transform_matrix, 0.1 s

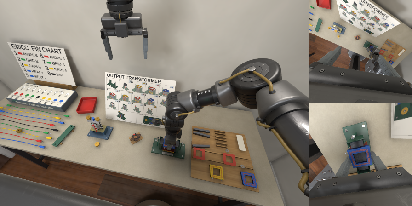R 454 3 86, 1 0 -100, 100 0 1, 59. L 539 195 499, 0 0 -100, 24 -97 0, 110. Base. Camera 127 16 739, 65 13 -74, 20 -98 0
right matrix: 0.004 1.000 0.006 0.454 1.000 -0.004 0.002 0.003 0.002 0.006 -1.000 0.086; gripper: 0.059
left matrix: 0.971 0.239 0.001 0.539 0.239 -0.971 -0.002 0.195 0.000 0.002 -1.000 0.499; gripper: 0.110
base: 0.000 0.000 0.000

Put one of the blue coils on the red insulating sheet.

right matrix: 0.005 1.000 0.005 0.453 1.000 -0.005 0.002 0.003 0.002 0.005 -1.000 0.064; gripper: 0.047
